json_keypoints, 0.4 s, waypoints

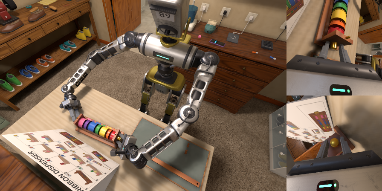R 549 -342 46, 57 76 -31, -43 -4 -90, 38. L 526 -43 52, -30 -74 -61, -86 -7 51, 32. Base. Camera 688 178 799, -53 -27 -81, -47 88 1
{"right": {"points": [479.7, -433.6, 83.0, 561.1, -341.4, 72.3, 536.1, -343.5, 20.4]}, "left": {"points": [561.9, 45.4, 124.4, 503.4, -44.8, 64.9, 548.1, -41.0, 38.2]}, "base": [0.0, 0.0, 0.000]}

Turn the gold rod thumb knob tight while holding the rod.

{"right": {"points": [484.5, -431.9, 92.0, 557.8, -339.8, 62.2, 537.6, -341.6, 30.5]}, "left": {"points": [547.9, 46.2, 130.6, 509.8, -42.4, 57.3, 539.8, -39.8, 45.8]}}
